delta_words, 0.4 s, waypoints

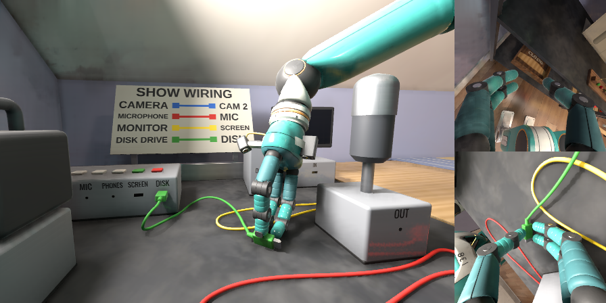R 54 133 264, -27 88 -39, 48 48 73, 10, tips 0 -16 146, 12 12 146, -12 11 146. L -272 389 -39, -7 72 70, 73 -44 52, 40, tips 0 29 145, 12 -28 146, -12 -28 146. Base. Camera 937, 0 12 99, 100 0 0

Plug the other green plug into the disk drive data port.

R left 5 down 3 near 7 tipaway 7 tipright 4 open 6t500497500i500503500m500503500 L away 1 tipaway 0 close 1t500500499i500501500m500500500 B500500500
